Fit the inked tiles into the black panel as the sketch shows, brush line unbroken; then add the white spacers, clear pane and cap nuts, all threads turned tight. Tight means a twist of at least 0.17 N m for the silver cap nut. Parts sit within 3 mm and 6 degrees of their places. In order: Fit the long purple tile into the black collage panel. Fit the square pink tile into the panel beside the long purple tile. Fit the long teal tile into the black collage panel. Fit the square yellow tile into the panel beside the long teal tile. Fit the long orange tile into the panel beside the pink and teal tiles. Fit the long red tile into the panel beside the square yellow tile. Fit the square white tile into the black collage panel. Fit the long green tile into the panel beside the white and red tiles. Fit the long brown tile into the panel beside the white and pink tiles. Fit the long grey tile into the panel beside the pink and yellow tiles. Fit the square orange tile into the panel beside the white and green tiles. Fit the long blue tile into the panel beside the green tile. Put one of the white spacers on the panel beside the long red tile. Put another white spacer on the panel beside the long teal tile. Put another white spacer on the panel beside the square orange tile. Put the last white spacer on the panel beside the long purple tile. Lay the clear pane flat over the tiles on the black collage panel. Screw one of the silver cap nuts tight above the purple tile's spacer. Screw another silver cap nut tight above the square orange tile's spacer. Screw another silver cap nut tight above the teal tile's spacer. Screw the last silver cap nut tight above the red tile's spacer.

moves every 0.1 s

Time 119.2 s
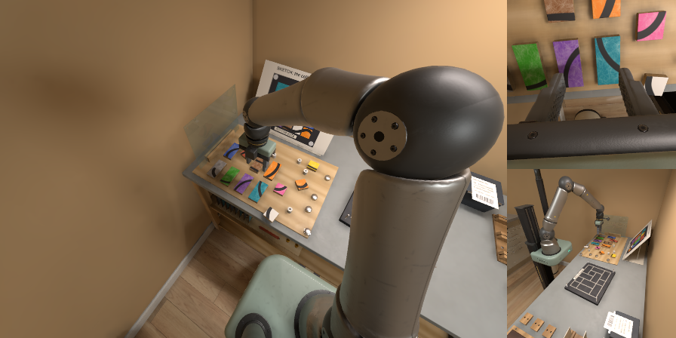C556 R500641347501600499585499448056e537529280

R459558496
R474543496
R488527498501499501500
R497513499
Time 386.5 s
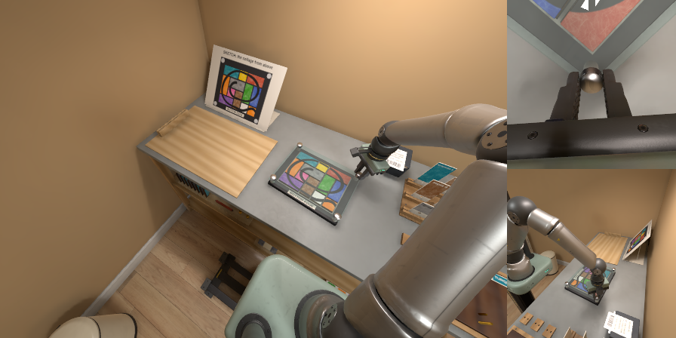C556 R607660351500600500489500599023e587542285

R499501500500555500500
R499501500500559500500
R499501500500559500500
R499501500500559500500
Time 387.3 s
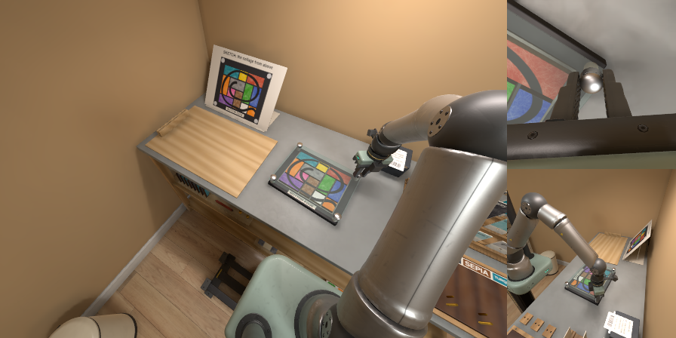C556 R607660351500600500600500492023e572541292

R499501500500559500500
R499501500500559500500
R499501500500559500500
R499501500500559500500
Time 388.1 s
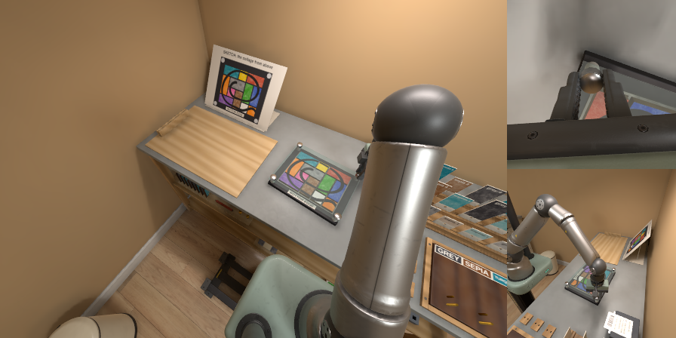C556 R607659351500600500469500405023e556545301

R499501500500558500500
R499501500500558500500
R499501500500559500500
R499501500500558500500
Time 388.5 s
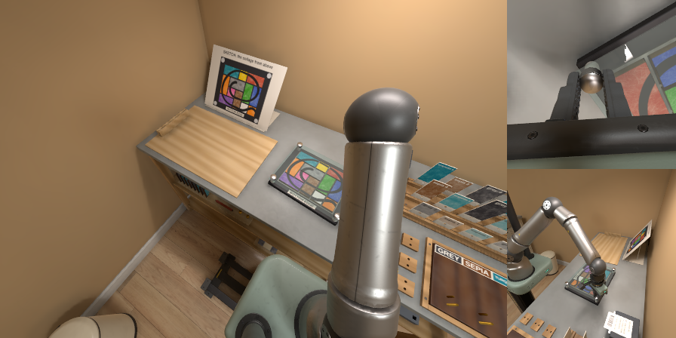C556 R607659351500600500406500465023e548549305

R499501500500558500500
R499501500500554500500
R499501501500534500500e487510508
hold
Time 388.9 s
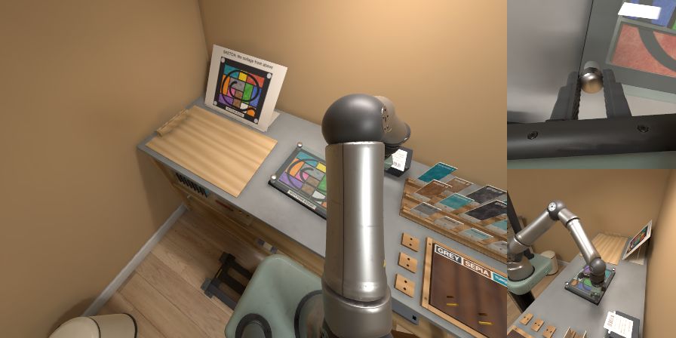C556 R607660351500600500407500537023e541554309

hold
R499501500500500500500
hold
R499501500500495500510
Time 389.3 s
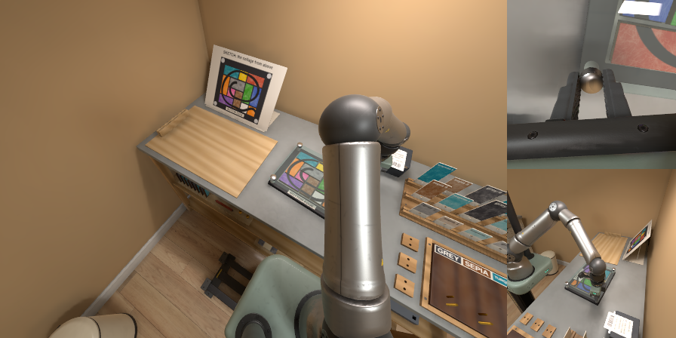C556 R607660351500600500408500538023e541555309

R499501500500474500508
R499501500500452500500
R501500500500443500500
R501499500500442500500
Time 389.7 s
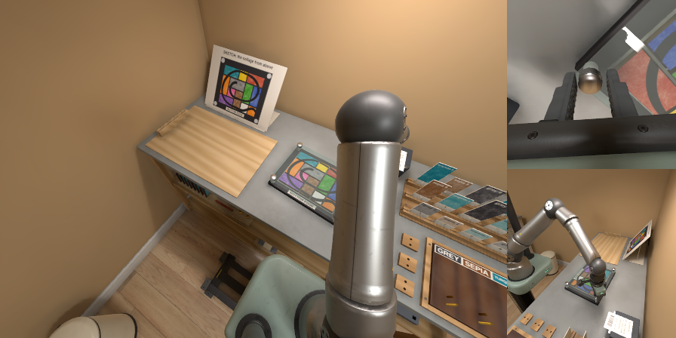C556 R607660351500600500405500468031e546551306

R500499500500442500500
R500500500500442500500
R500500500500442500500
R500500500500442500500
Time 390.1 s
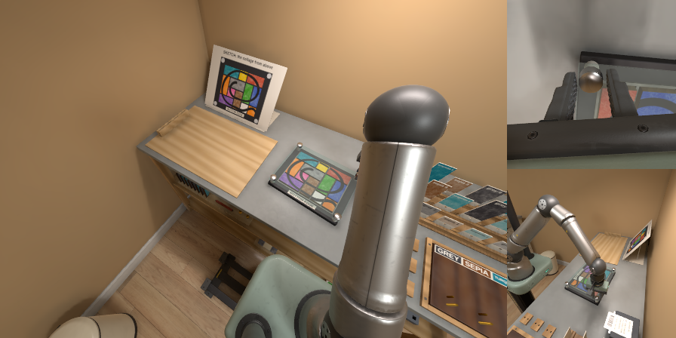C556 R607660351500600500465500406031e555546301

R500500500500442500500e516494491
R501500500500441500500
R500500500500442500500
R500499500500442500500
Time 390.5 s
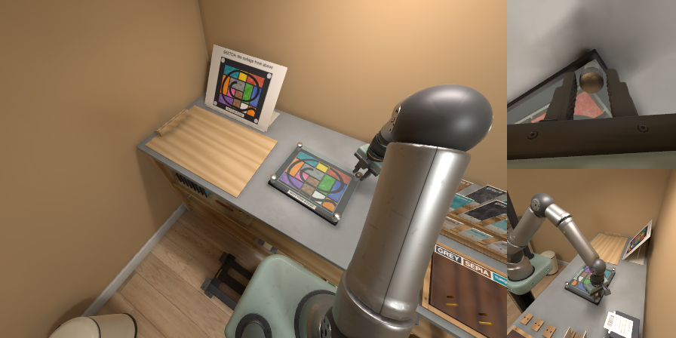C556 R607660351500600500552500415031e562543297

R500499500500441500500
R500500500500442500500
R500501500499442500500
R500500500499442500500
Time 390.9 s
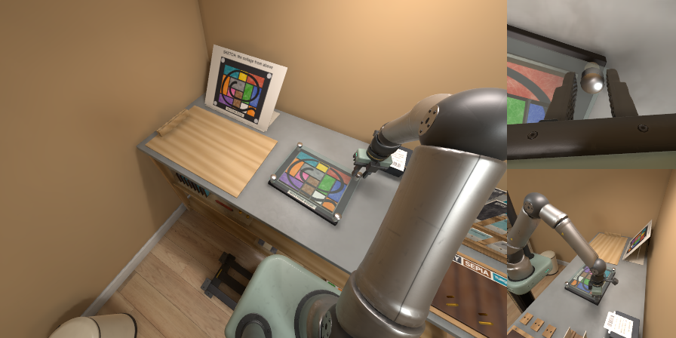C556 R607660351500600500599500488031e570542293

R500500500500442501500
R500500500500442501500e515500492
R500500500500442500500
R499500500500442500500
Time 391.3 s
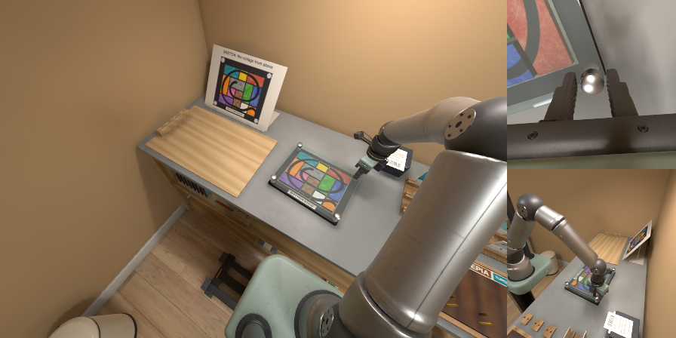C556 R607660351500600500571500570031e578541289

R501500499500442500500
R501500500500442500500
R500500500500442500500
R500500500501450500469
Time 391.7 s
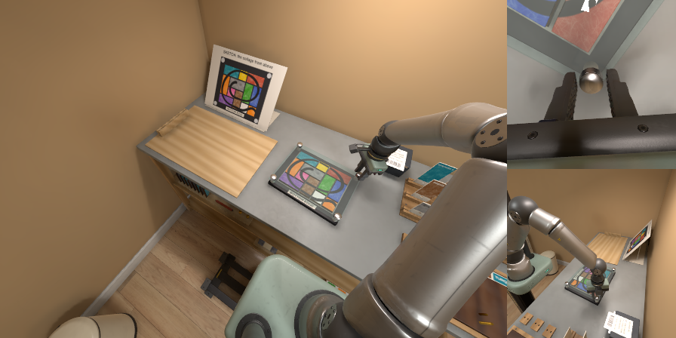C556 R607659351500600500492500600030e586542285

R500501500500491500500
R500501500500536500500
R500501500500556500500
R500501500500559500500
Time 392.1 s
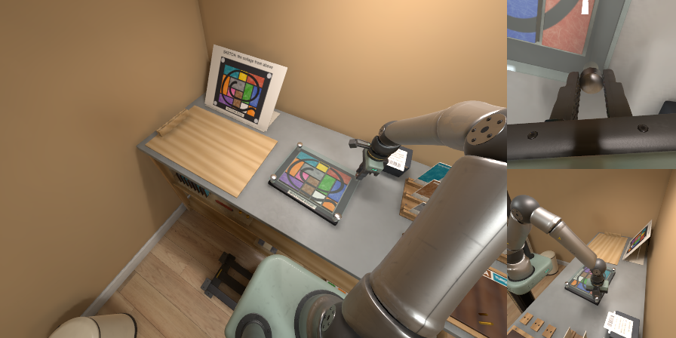C556 R607660351500600500541500591024e583542286

R499501500500559500500
R499501500500558500500
R499501500500558500500e480499511
R499501500500559500500
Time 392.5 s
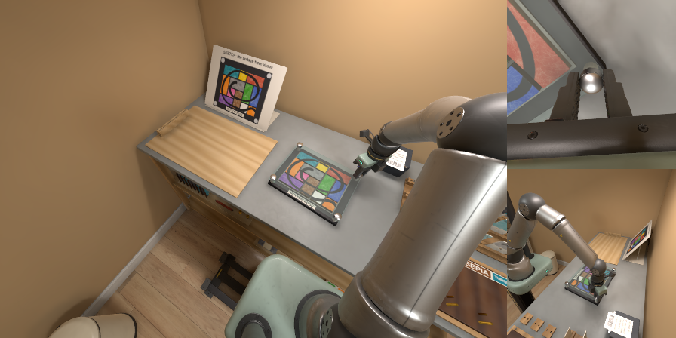C556 R607660351500600500597500525024e575541290

R499501500500559500500
R499501500500558500500
R499501500500558500500
R499501500500558500500
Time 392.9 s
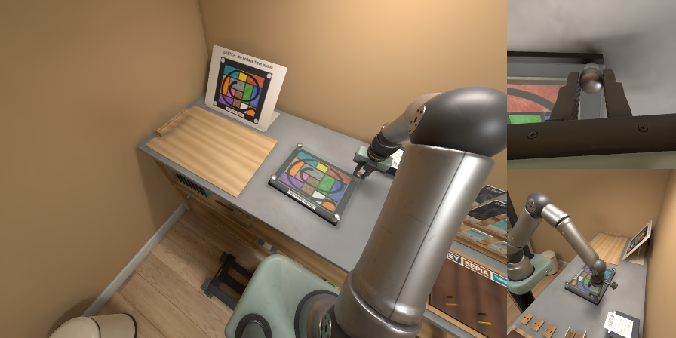C556 R607660351500600500580500440024e568542294

R499501500500558500500
R499501500500558500500
R499501500500559501500
R499501500500559500500e480508511
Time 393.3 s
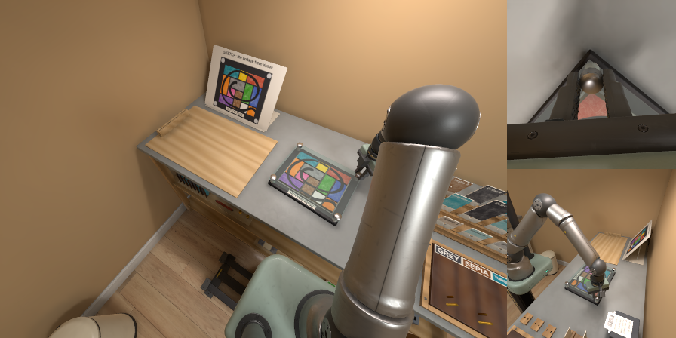C556 R607660351500600500502500400024e560544299

R499501500500558500500
R499501500500558500500
R499501500500558500500
R499501500500559500500
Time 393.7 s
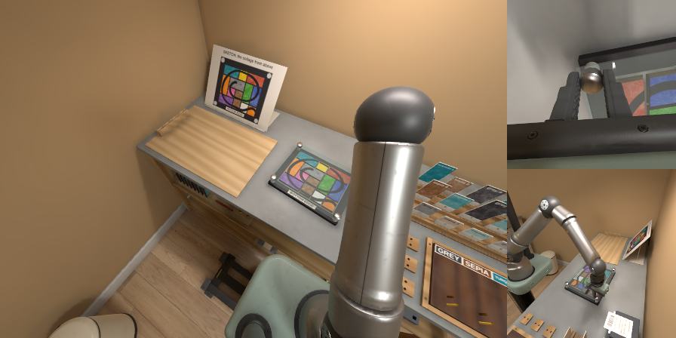C556 R607660351500600500423500436024e552547303

R499501500500559500500
R499501500500558500500e480513512
R499501501500558500500
R499501501500555500500
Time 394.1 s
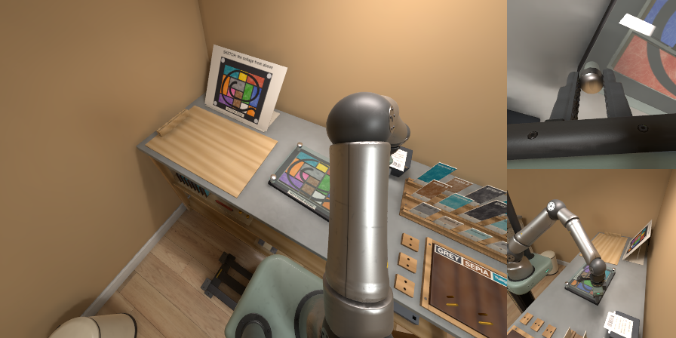C556 R607660351500600500402500519024e544553308

R499501501500534500500
hold
R499501501500501500500
hold
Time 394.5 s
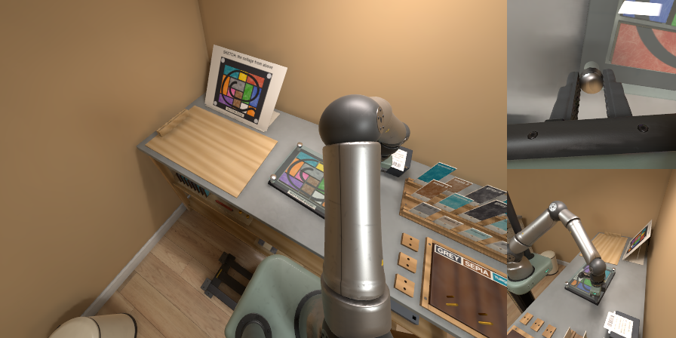C556 R607660351500600500408500539024e541555309

R499501501500495500510
R499501500500474500508
R500501500500452500500
R501500499500443500500
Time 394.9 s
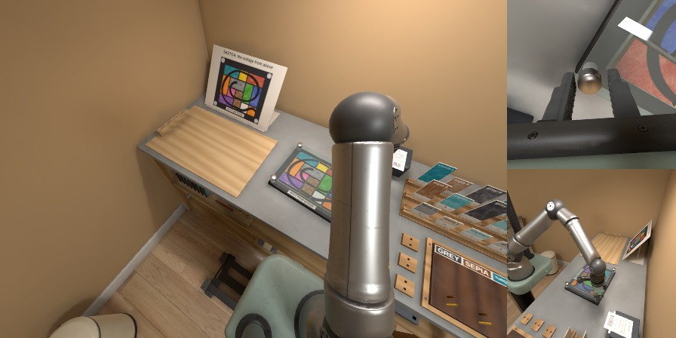C556 R607660351500600500400500490034e545552307

R501499500500442500500
R500499500500442500500e516490491
R500500500500441500500
R500500500500441500500
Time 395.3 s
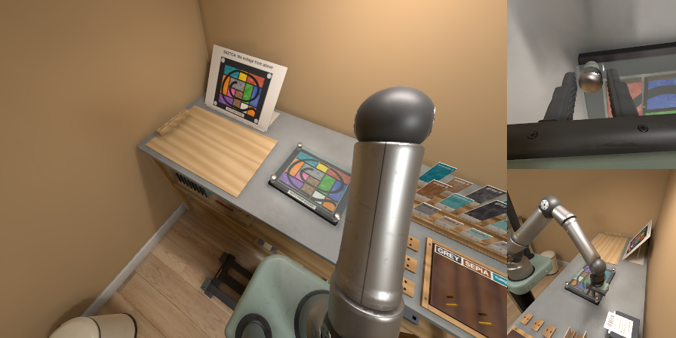C556 R607660351500600500446500416032e552547303

R501500500500442500500
R500500500500442500500
R500500500500442500500
R500499500500442500500
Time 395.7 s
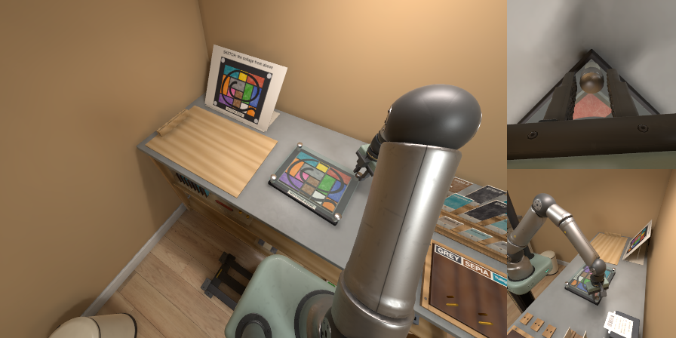C556 R607660351500600500532500405032e560544298

R500500500500442500500
R500500500500442500500
R500500500500442500500e516498492
R500500500499441500500
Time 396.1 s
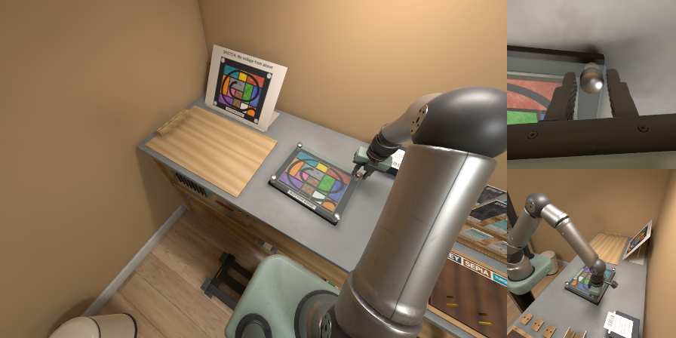C556 R607660351500600500594500466032e568542294

R500500500499441500500
R500500500500442500500
R500500500500442501500
R500500500500442500500
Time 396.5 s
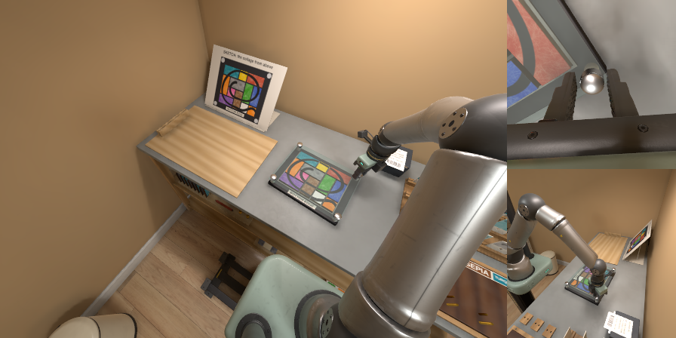C556 R607660351500600500585500553032e576542290

R500500500500442500500
R499500500500442500500
R500500500500442500500
R500500499500442500500e515502492
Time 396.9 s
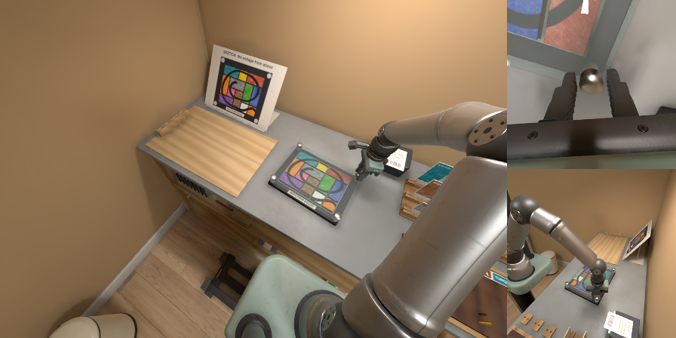C556 R607660351500600500512500599032e584542286

R500500500500450500469
R500501500500492500500
R501500500500536500500
R501500500500556500500
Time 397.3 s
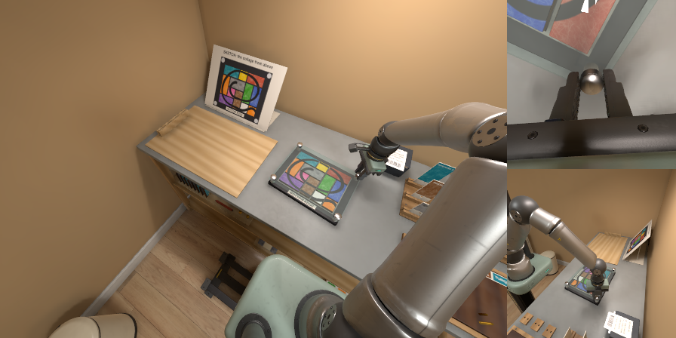C556 R607660351500600500519500598024e585542286

R501500500500559500500
R500500500500559500500
R500500499500559500500
R500500499500559500500
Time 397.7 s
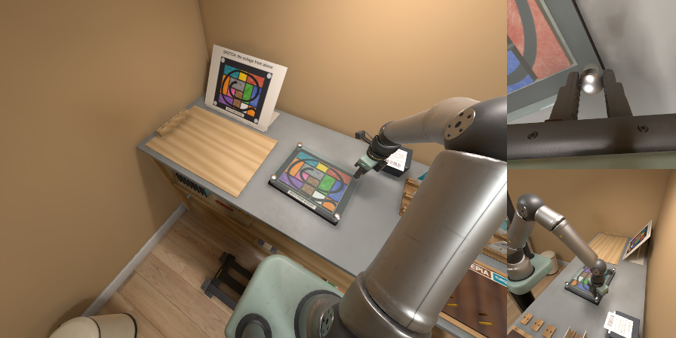C556 R607660351500600500589500546024e578542289

R500500499500558500500
R500500499499558500500
R499500499499558500500e479502511
R499500499499559500500
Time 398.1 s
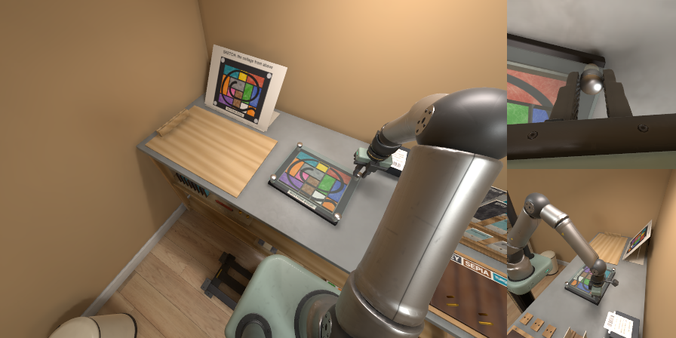C556 R607660351500600500591500459024e570542293

R499500499500559500500
R499500499500558500500
R498500499500558500500
R498500499500558501500
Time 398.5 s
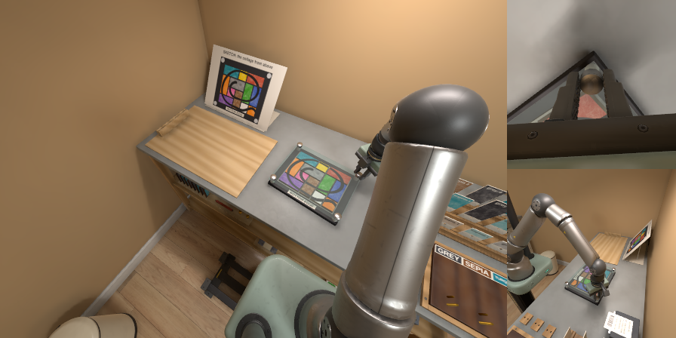C556 R607660351501600500524500403024e562543298

R498500499500558501500
R498500500500558501500
R498500500500558500500e479509512
R500500500500559500500
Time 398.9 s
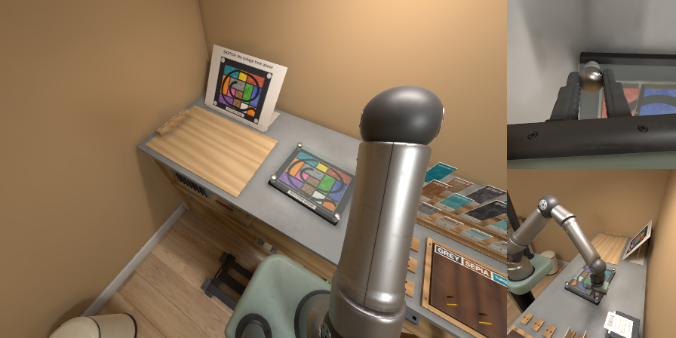C556 R607660351500600500440500420023e554546302

R500500500500559500500
R500500499500559500500
R500500499500560500500
R499500500500560500500
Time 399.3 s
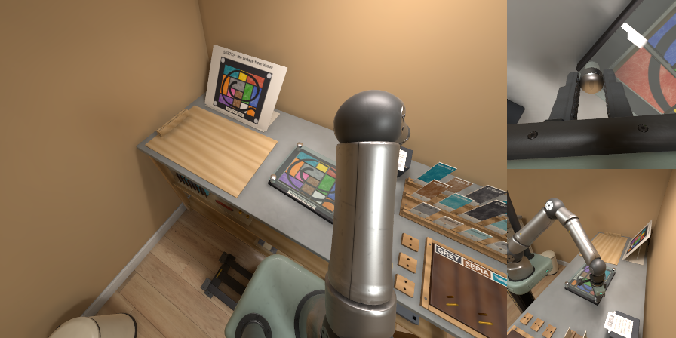C556 R607660351500600500400500497024e546551306

R499501500500556500500
R499501500500534500500e488511508
R499501500499512500500
hold
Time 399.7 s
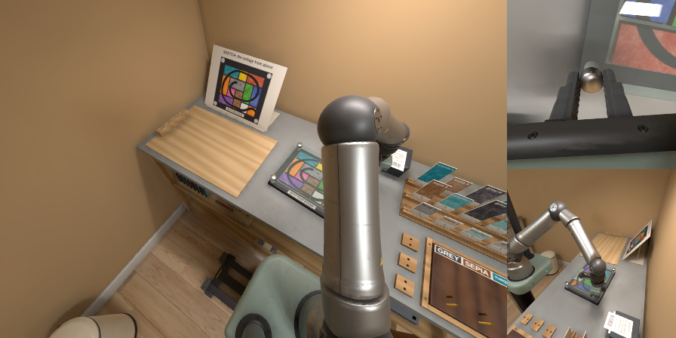C556 R607660351500600500407500538024e541555310

hold
R499501500500500500515
hold
hold
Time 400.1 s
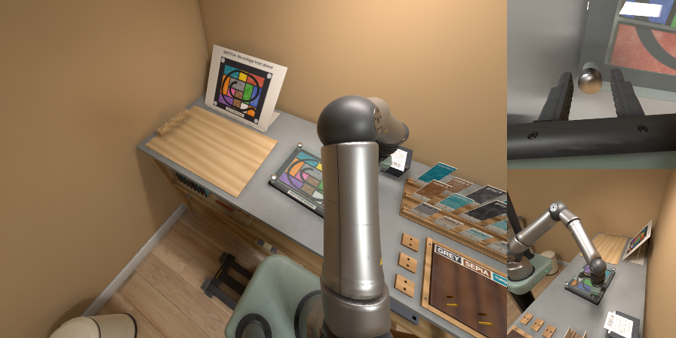C556 R607660351500600500407500538039e541555310

hold
R501498500
R501491500
R500481499
R497467495
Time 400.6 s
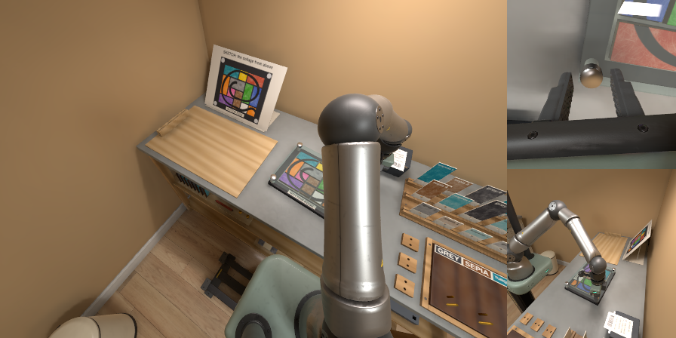C556 R607656351500600500407500538039e540553308

R494456489500500500540
R488452476500500500540
R483454467500500500540
R484466469500500501518
